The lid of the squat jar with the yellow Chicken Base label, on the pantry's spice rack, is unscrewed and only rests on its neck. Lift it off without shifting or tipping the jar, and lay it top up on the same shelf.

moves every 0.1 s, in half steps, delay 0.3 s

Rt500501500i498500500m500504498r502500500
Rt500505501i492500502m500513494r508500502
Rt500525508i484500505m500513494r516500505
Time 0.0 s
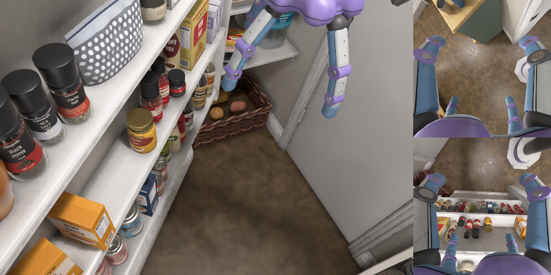C554 R539587353500600500412500452195t500390679i609500679m500609679r391500679 L449571142457590508520501598196t500610679i610500679m500390679r390500679

Rt500525507i484500504m500513493r516500504
Rt500526506i483500504m500510494r517500504
Rt500519503i483500503m500510494r517500503
Rt500515501i483500502m500510493r517500502
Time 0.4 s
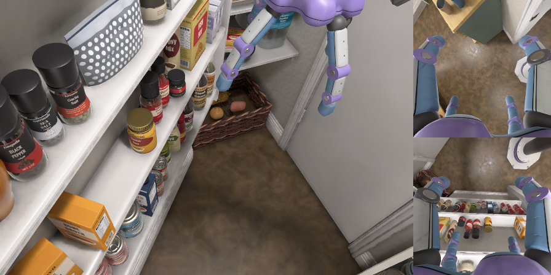C554 R539587353500600500412500452195t500406684i599500682m500621674r401500682 L449571142457590508520501598196t500610679i610500679m500390679r390500679

Rt500509499i483500501m500509493r517500501
Rt500506499i483500500m500507494r517500500
Rt500507498i483500499r517500499
Rt500508498i484500499r516500499
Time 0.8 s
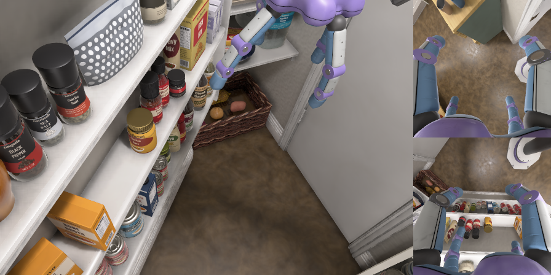C554 R539587353500600500412500452183t500431688i578500686m500633666r422500686 L449571142457590508520501598196t500610679i610500679m500390679r390500679

Rt500508498i486500498m500501499r514500498
Rt500509497i489500498r511500498
Rt500509497i492500498r508500498
R496504500500496500500t500509496i494500498r506500498
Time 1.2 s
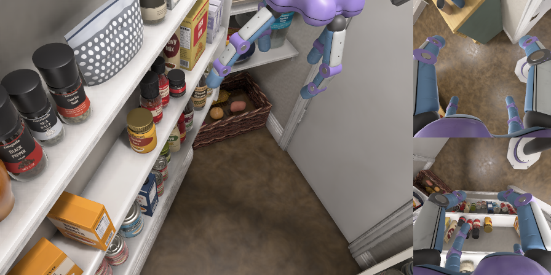C554 R539587353500600500412500452179t500440685i558500685m500638661r442500685 L449571142457590508520501598196t500610679i610500679m500390679r390500679

R492508498500490502500t500508496i495500498r505500498
R482516497500480506500i496500498r504500498
R470526496503468510500i496500497r504500497
R460538496503456512500
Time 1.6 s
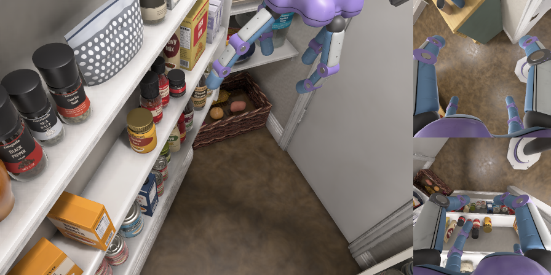C554 R538587353500600500413500451167t500451681i547500682m500638662r453500682 L449571142457590508520501598196t500610679i610500679m500390679r390500679

R454544495503448514500
R450546495505444518500
R448546493505444520500
R450548493505446522500
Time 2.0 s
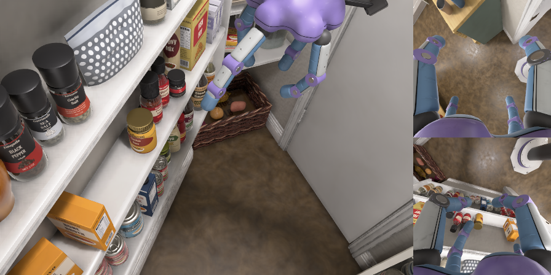C554 R531594352493600500429495430163t500455679i543500679m500638662r457500679 L449571142457590508520501598196t500610679i610500679m500390679r390500679

R450548495505448524500
R452548495505448524500
R452546495507450526500
R454546495508452530500
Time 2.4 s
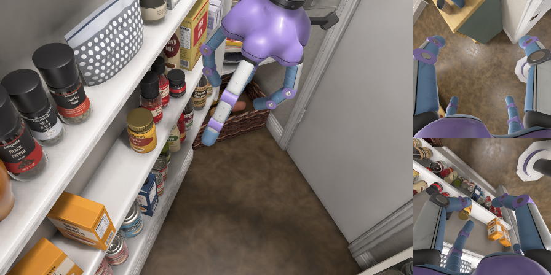C554 R520604351479598498464491407163t500455679i543500679m500638662r457500679 L449571142457590508520501598196t500610679i610500679m500390679r390500679

R456546495508454532500
R456544497510456533500
R458544496514458533500
R458544496514464535500
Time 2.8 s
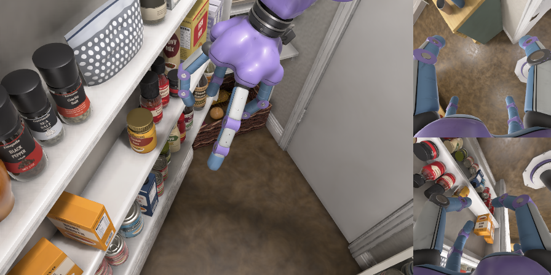C554 R509614350463593492502493400163t500455679i543500679m500638662r457500679 L449571142457590508520501598196t500610679i610500679m500390679r390500679

R454546495514470539500
R452546497516478541500
R450542497518486541500
R454536497520496539500
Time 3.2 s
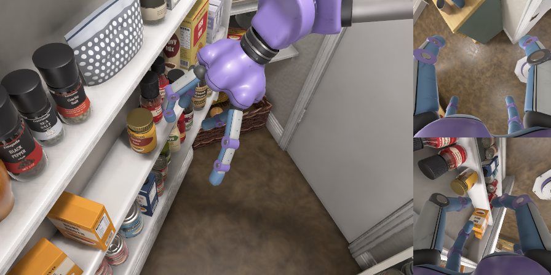C554 R499623349445582487531506405163t500455679i543500679m500638662r457500679 L449571142457590508520501598196t500610679i610500679m500390679r390500679

R462530496522502533500
R472526496524504529500
R478524493527506524500
R481520491529510520500
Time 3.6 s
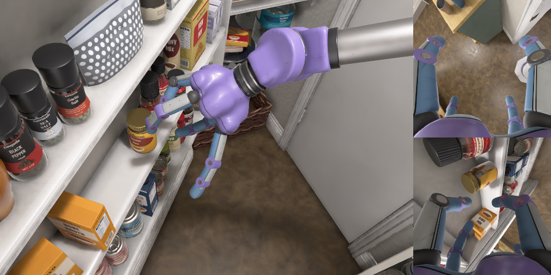C554 R489630348425566492534529411163t500455679i543500679m500638662r457500679 L449571142457590508520501598196t500610679i610500679m500390679r390500679

R488516493531512518500
R494512492531514514500
R504510494533516510500
R510508497538514504500
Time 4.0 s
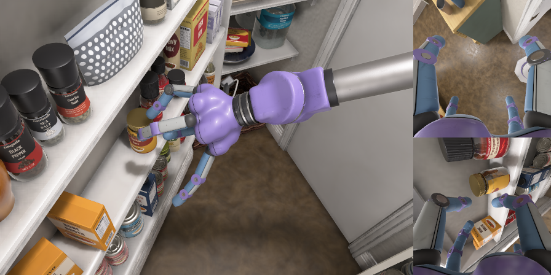C554 R484635347416553508524551417163t500455679i543500679m500638662r457500679 L449571142457590508520501598196t500610679i610500679m500390679r390500679

R514506501544510493500
R514504503547508485500
R518500503549508479500
R520500501549506477500
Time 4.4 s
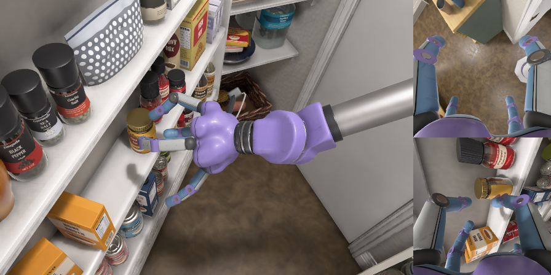C554 R485636347415543530513572432163t500455679i543500679m500638662r457500679 L449571142457590508520501598196t500610679i610500679m500390679r390500679

R520500503545504477500
R516500503537504480500
R510498501525504485500
R506498502514502491500
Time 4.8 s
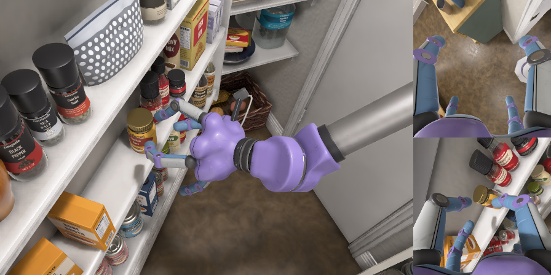C554 R489637348423542548523589461163t500455679i543500679m500638662r457500679 L449571142457590508520501598196t500610679i610500679m500390679r390500679

R502498502506500496500
hold
hold
hold
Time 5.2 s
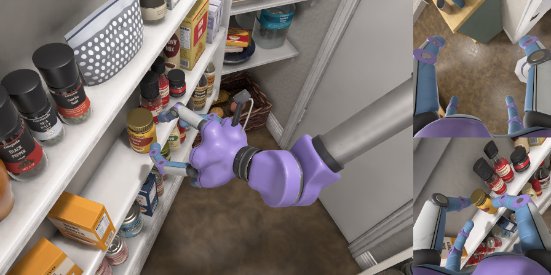C554 R492636349428540556532591475163t500455679i543500679m500638662r457500679 L449571142457590508520501598196t500610679i610500679m500390679r390500679

R496506504
R491512511500496500500
R479522521500490500500
R470526534500486500500
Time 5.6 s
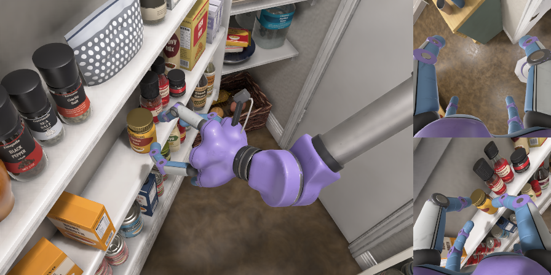C554 R491636349428541556532591475163t500455679i543500679m500638662r457500679 L449571142457590508520501598196t500610679i610500679m500390679r390500679

R460526534498482500500
R456520535498482500500
R460512528500486500500
R463506522500492498500
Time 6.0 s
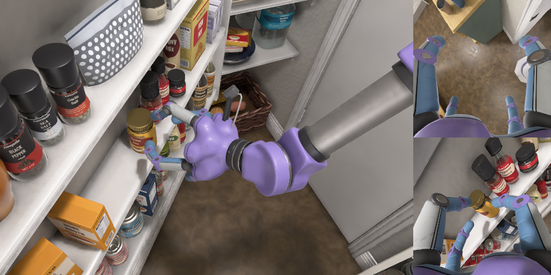C554 R486641354424540551534591478163t500455679i543500679m500638662r457500679 L449571142457590508520501598196t500610679i610500679m500390679r390500679

R473502514
R480500509
R490500507
R496500502
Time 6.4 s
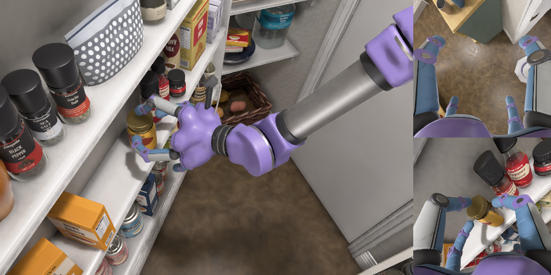C554 R478643360420541543536591480163t500455679i543500679m500638662r457500679 L449571142457590508520501598196t500610679i610500679m500390679r390500679

R500500500
hold
Rt500512500i493500501r507500501
hold
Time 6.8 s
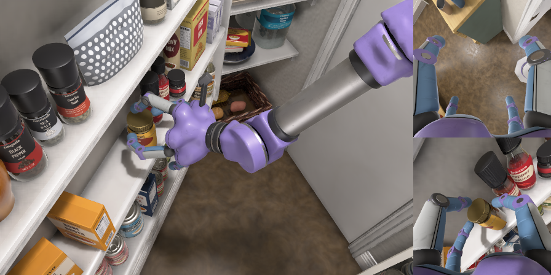C554 R476643361420541543536591480163t500455679i543500679m500638662r457500679 L449571142457590508520501598196t500610679i610500679m500390679r390500679

Rt500510500i493500501r507500501
Ri491500499r509500499
Ri493500499r507500499
Rr506500499
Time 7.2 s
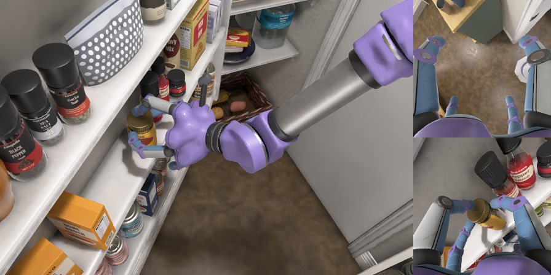C554 R476644361420541543536591480153t500466679i537500680m500638662r463500680 L449571142457590508520501598196t500610679i610500679m500390679r390500679

Ri493500498r509500497
Ri490500496r513500495
Ri487500495r515500494
Ri485500494r515500494
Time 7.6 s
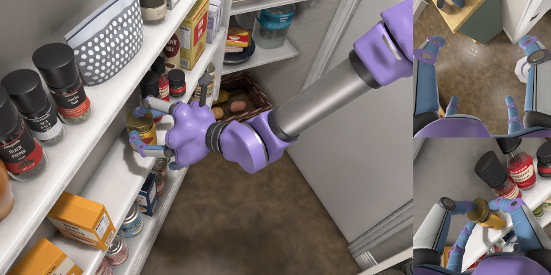C554 R476644361420541543536591480151t500468679i533500680m500638662r466500680 L449571142457590508520501598196t500610679i610500679m500390679r390500679

hold
Ri485499494r514499494
hold
Rt500504500i500499498r496499499
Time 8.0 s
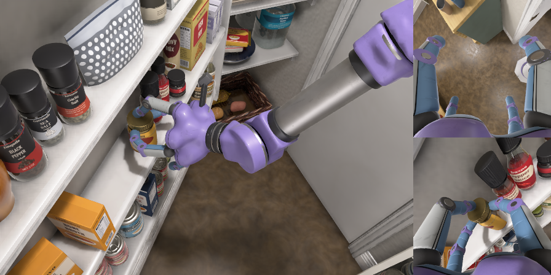C554 R476644361420541544536591480151t500468679i533500680m500638662r468500680 L449571142457590508520501598196t500610679i610500679m500390679r390500679

Rt500506499i507500499r493500499
Rt500508498
Rt500507497i508500500r493500499
Ri506500501r493500500
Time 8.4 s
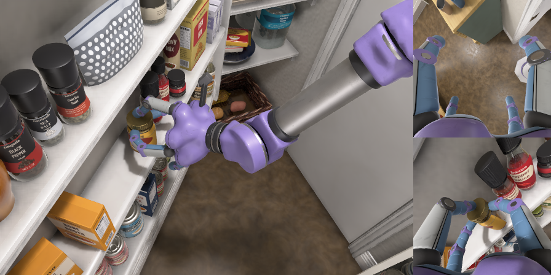C554 R476643361420541544536591480150t500469680i532500679m500638662r467500679 L449571142457590508520501598196t500610679i610500679m500390679r390500679

Rt500503497i502500501r496500501
Rt500501498i499500501
Rt500498499r501500501
Rt500497501
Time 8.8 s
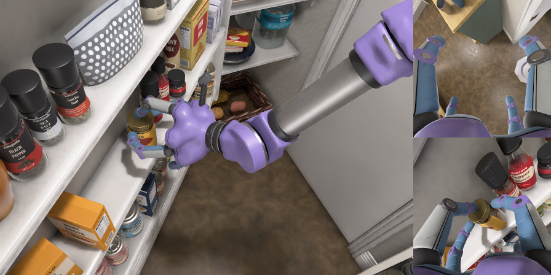C554 R476643361420541544536591480146t500473678i541500679m500638662r459500678 L449571142457590508520501598196t500610679i610500679m500390679r390500679

Rt500496502
Rt500497503
Rt500499502
Rt500502500i501500500
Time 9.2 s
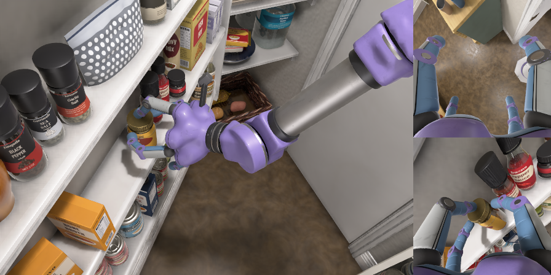C554 R476643361420541544536591480149t500470678i540500680m500638662r459500680 L449571142457590508520501598196t500610679i610500679m500390679r390500679

Ri502500500r499500500
R496492502i502500499
R492486502t500503498
R490484503
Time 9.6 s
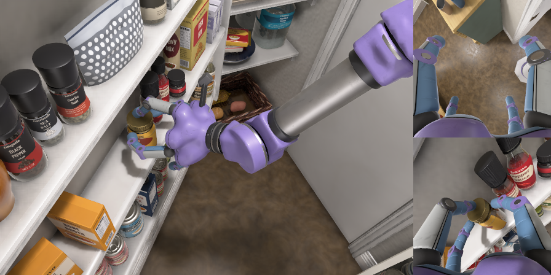C554 R476644361420541544536591480150t500468680i540500680m500638662r459500680 L449571142457590508520501598196t500610679i610500679m500390679r390500679

R492486502502500502500t500501499i501500500r500500499
hold
R498496502500500500500t500499501
hold
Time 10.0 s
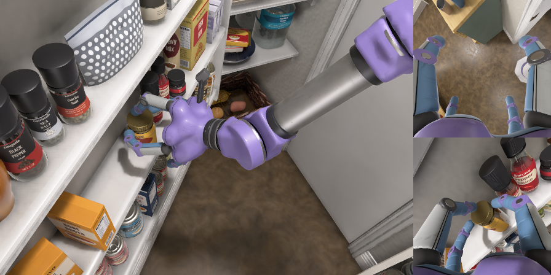C554 R474641361420541544536591480147t500471678i541500679m500638662r458500680 L449571142457590508520501598196t500610679i610500679m500390679r390500679

hold
Ri493500500r507500500
hold
hold
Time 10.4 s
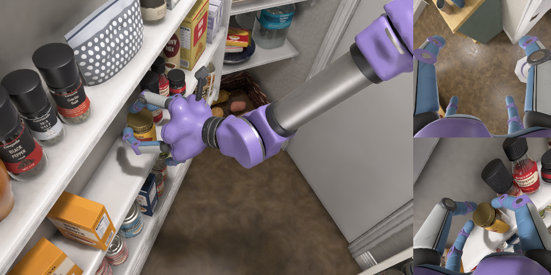C554 R474640361420541544536591481148t500470679i542500679m500638662r458500679 L449571142457590508520501598196t500610679i610500679m500390679r390500679

Ri496500500r503500500
Ri494499498r504500499
Ri492499498r506500499
Ri491499496r508501498
